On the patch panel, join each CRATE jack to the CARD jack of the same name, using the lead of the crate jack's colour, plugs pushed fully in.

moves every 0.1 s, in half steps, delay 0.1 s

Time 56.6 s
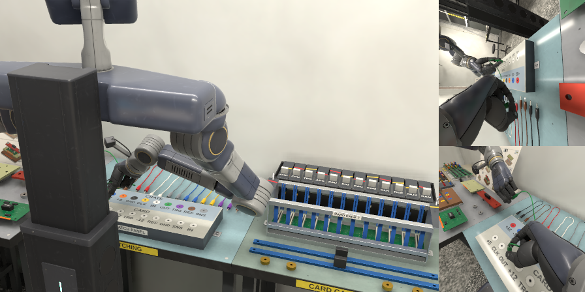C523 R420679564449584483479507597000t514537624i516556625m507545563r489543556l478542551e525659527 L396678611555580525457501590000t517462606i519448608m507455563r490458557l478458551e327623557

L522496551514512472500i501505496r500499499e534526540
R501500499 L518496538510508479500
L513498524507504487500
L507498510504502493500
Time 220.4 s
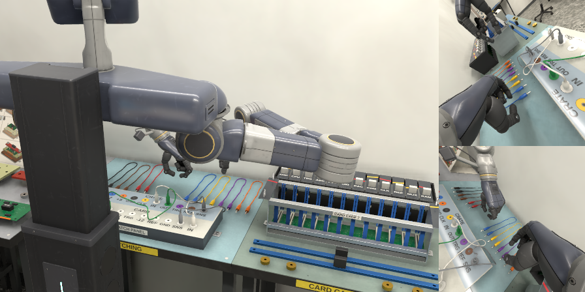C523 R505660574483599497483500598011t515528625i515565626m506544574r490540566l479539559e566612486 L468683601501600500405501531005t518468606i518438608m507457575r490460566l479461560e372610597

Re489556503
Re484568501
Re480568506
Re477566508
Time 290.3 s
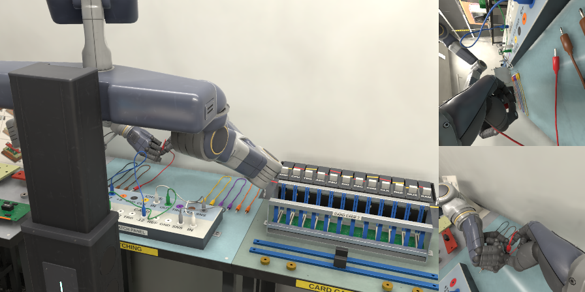C523 R455670626426564479486516598012t515528624i515566625m507544574r490540566l478539560e530644540 L452677625574561527466500594000t517462606i519449608m507455563r490457556l478459551e357637581

hold
R499500499t500505500i500496500
R499500501
Rt500505500i500496500
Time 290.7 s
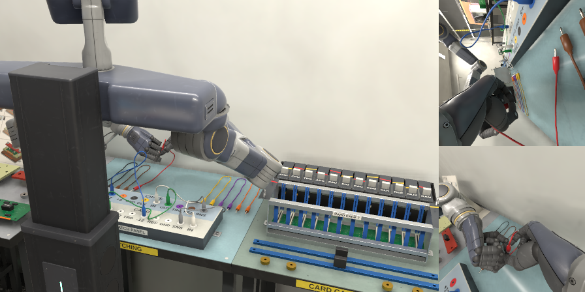C523 R455670626426564479486516598012t515528625i515566625m507544574r490540566l478539560e530644540 L452677625574561527466500594000t517462606i519449608m507455563r490457556l478459551e357637581

Rt500505500i500495500
hold
Rt500501500i500499500
Rt501509498i501493498m500500499r500500499l500500499
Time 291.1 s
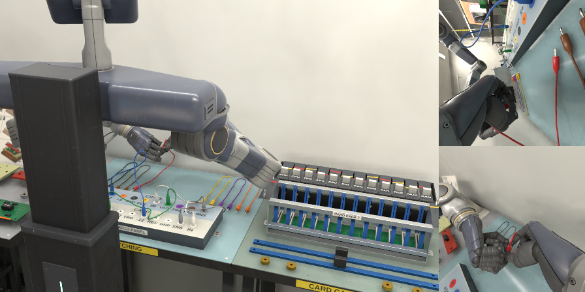C523 R454670627426564479486516598002t515535625i516560625m507544574r490540566l478539560e530644541 L453677625574561527466500594000t517462606i519449608m507455563r490457556l478459551e357637581

Rt502516495i503485495m500500497r500500497l501500497
Rt502521492i503480492
Ri503482493m500500497r500500497
Rt502516494i503485494m500500497r500500497l501501497
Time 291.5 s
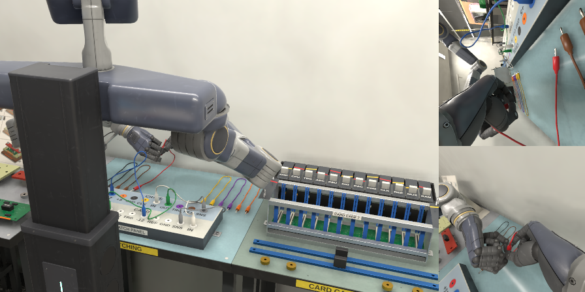C523 R454670627426564479486516598000t515537624i516558625m507544572r490540564l479539557e530644541 L452677625574561527466500594000t517462606i519449608m507455563r490457556l478459551e357637581

Rt501514495i502487495m500500497
Rt502515495i503485495m500500497r500500497
Rt503523490i504478490m500500497r500500497l500500498
Rt503525489i505476489m500500497l500500498 Li501507495
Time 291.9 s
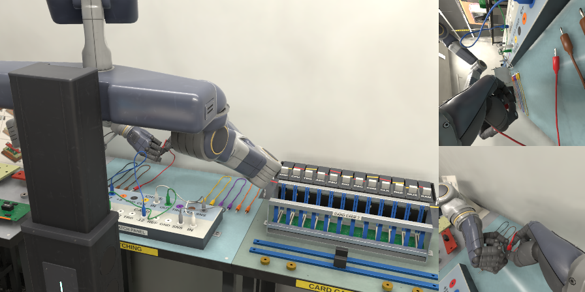C523 R454670627426564479486516598000t515537624i516558625m507544569r490540561l479540555e530644541 L452677625574561527466500594000t517462606i519449608m507455563r490457556l478459551e357637581

Ri504476489m500500497r500501498l500500498
Rm500500497r500501498l500501498
hold
Rm500501498r499501499
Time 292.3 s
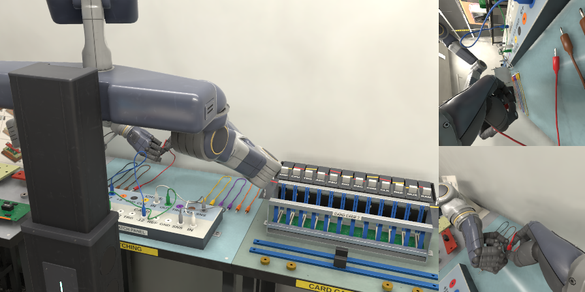C523 R454670627426564479486516598000t515538624i516558625m507544565r491541557l479540552e530644541 L453677625574561527466500594000t517463606i519449608m507455563r490457556l478459551e357637581

Rt503527488i505474488m500501498l500501499 Lt500497499i501505496
Rt503528487i505473487r499502499 Lt500499500i500502499
Lt500501500i500499500
Rt504529486 Lt500502500i500498500
Lt500504500i499496500
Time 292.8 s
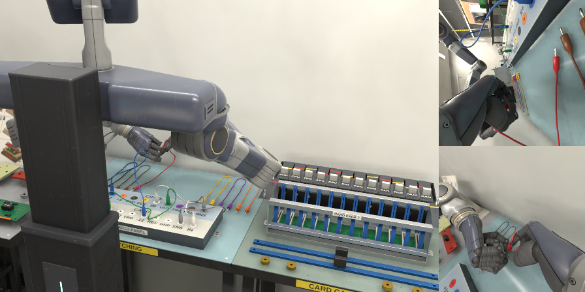C523 R454670627426564479486516598000t515538624i516558625m507545563r490542556l478542551e530644541 L452677625574561527466500594000t517463607i519448608m507455563r490457556l478459551e357637581

Lt500505500i499494500m500500501
Li499492500m500501505r500500503l501501504
Lt500502500m500502507r500502506l500501503
Lm500502508r500504505l501502506
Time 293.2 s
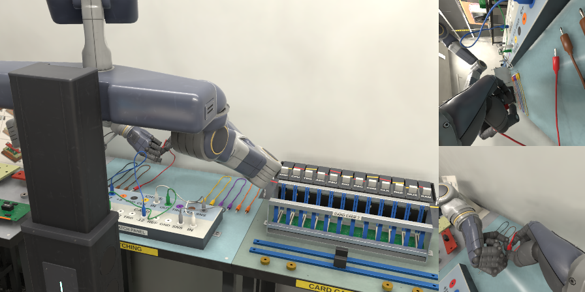C523 R454670627426564479486516598000t515538624i516558625m507545563r490542556l478542551e530644541 L452677625574561527466500594005t517468607i518441608m507455566r490457558l478459553e357637581

Lm499500506r500502505
Lm499500504r500500503l500500503
Lr500499503l500500502
L497496497m500500502r500500502l500500502
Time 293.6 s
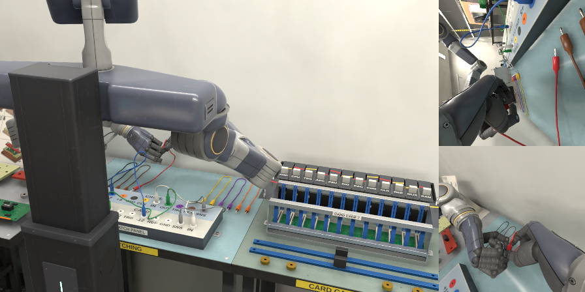C523 R454670627426564479486516598000t515538624i516558625m507545563r490542556l478542551e530644541 L452677625574561527466500594005t517468606i518439608m506457573r490459564l478460558e357637581

L487488493
L477478489r500501501
L466464486
L460452483
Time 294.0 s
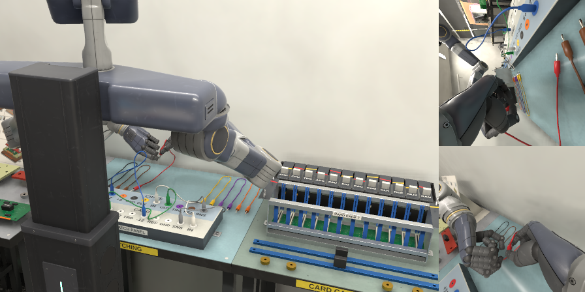C523 R454670627426564479486516598000t515538624i516558625m507545563r490542556l478542551e530644541 L449674624574561527466500594005t517468606i518438608m506457574r490460566l478461559e354636580

L466456486e470480490
L477468489
L490484493
hold
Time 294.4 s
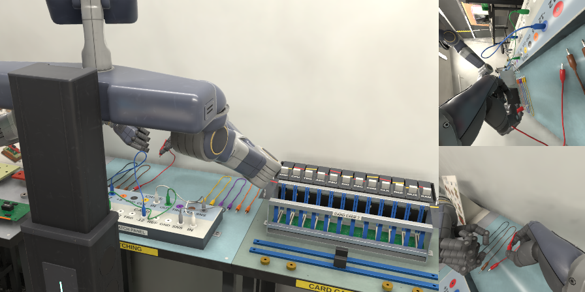C523 R454670627426564479486516598000t515538624i516558625m507545563r490542556l478542551e530644541 L442666621574561527466500594005t517468606i518439608m506457574r490460566l478461559e348633577

hold
hold
hold
L499502496497496506500
L499504496494490511500
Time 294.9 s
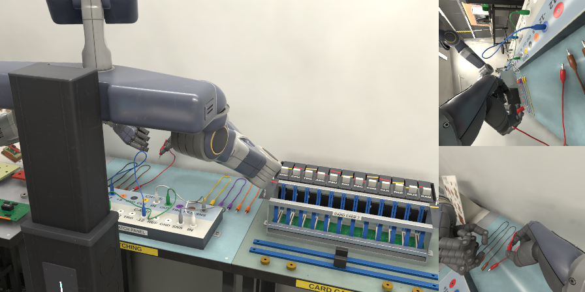C523 R454670627426564479486516598000t515538624i516558625m507545563r490542556l478542551e530644541 L442666621574562527465500594005t517468606i518439608m506457574r490460566l478461559e347633577

L497508494491484517500
L497512494489480523500
L496514493486476525500
L496514493486476525500e497470511
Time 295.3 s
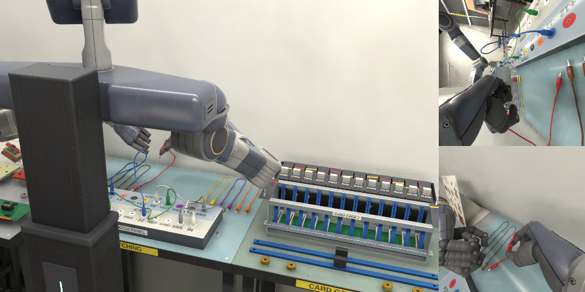C523 R454670627426564479486516598000t515538624i516558625m507545563r490542556l478542551e530644541 L441669621560574531454501589005t517468606i518439608m506457574r490460566l478461559e346630577

L496516493484476524500e500468514
L497516494483476525500
L497518494482474524500
L496520493482474521500
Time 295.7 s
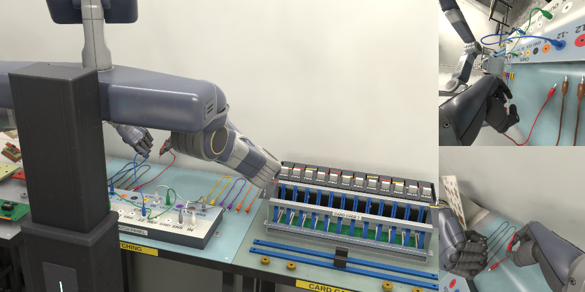C523 R454670627426564479486516598000t515538624i516558625m507545563r490542556l478542551e530644541 L439673620539587530438501578005t517468606i518439608m506457574r490460566l478461559e345623580

L496522493480474520500
L496522493480474520500e514482517
L494524494482474518500e511482514
L494526494482472515500e511490511
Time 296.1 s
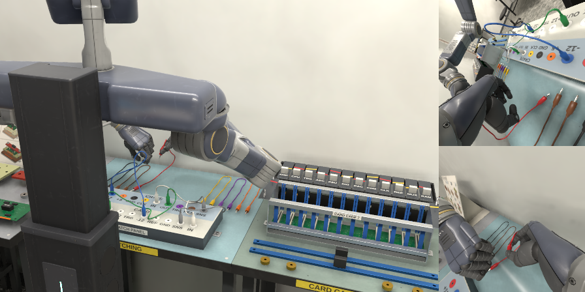C523 R454670627426564479486516598000t515538624i516558625m507545563r490542556l478542551e530644541 L437678619522595523425502566005t517468606i518438608m506457574r490460566l478461559e347619583

L493530493480472514500e513498510
L493532493479470513500e510500507
L493532493480470511500
L494530494482472510500
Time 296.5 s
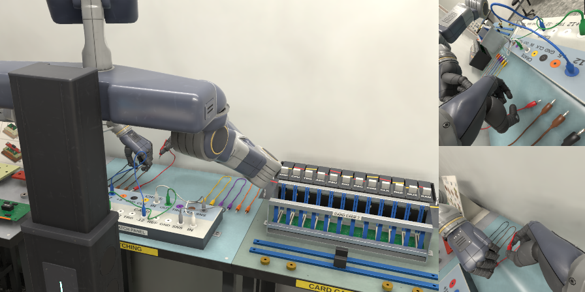C523 R454670627426564479486516598000t515538624i516558625m507545563r490542556l478542551e530644541 L435686617506599509411501545005t517468606i518439608m506457574r490460566l478461559e349618584

L494524494486478508500
L497516494491486506500
L499508496496492501500
hold
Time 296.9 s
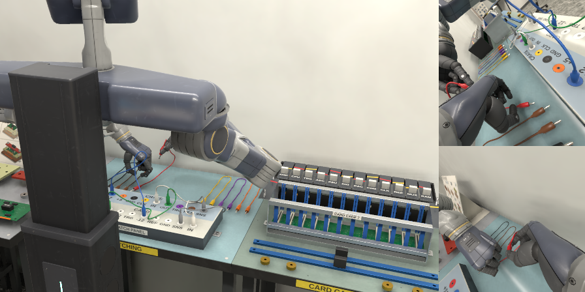C523 R454670627426564479486516598000t515538624i516558625m507545563r490542556l478542551e530644541 L434691616500600500405500532005t517468606i518439608m506457574r490460566l478461559e350619584

hold
hold
hold
L500500494501508501500
L499502493501516501500
